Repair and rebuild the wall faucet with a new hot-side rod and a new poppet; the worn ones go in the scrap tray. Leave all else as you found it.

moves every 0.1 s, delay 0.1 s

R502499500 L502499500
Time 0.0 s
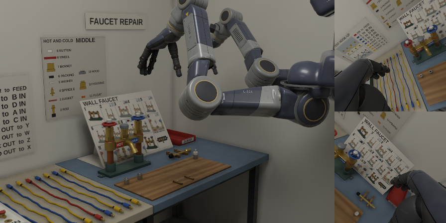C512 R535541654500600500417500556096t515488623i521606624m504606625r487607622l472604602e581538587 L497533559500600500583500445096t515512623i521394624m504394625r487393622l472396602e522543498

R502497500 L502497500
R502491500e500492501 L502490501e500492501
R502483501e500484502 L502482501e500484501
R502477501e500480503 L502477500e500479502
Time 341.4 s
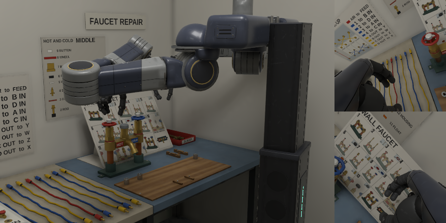C512 R495572679500600500412500547030t515524624i524569625m507569625r490540566l478539560e597519677 L455566573500600500589500454040t515481624i523426625m506426626r490460566l479461560e450531489

hold
L501499498
hold
hold
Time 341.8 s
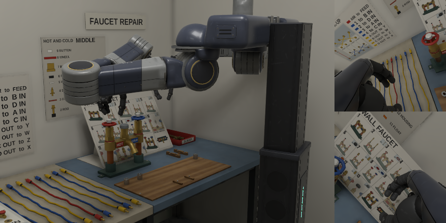C512 R495572678500600500412500547030t515524624i524569625m507569625r490540566l478539560e597519677 L455566573500600500589500454040t515481624i523426625m506426626r490460566l479461560e450531489

hold
hold
hold
hold
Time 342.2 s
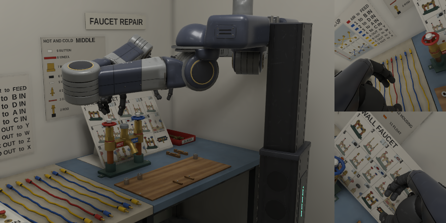C512 R495572679500600500412500547030t515524624i524569625m507569625r490540566l478539560e597519677 L455566573500600500589500454040t515481624i523426625m506426626r490460566l479461560e450531489

hold
hold
hold
hold
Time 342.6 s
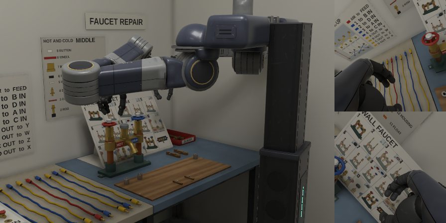C512 R495572679500600500412500547030t515524624i524569625m507569625r490540566l478539560e597519677 L455566573500600500589500454040t515481624i523426625m506426626r490460566l479461560e450531489

done
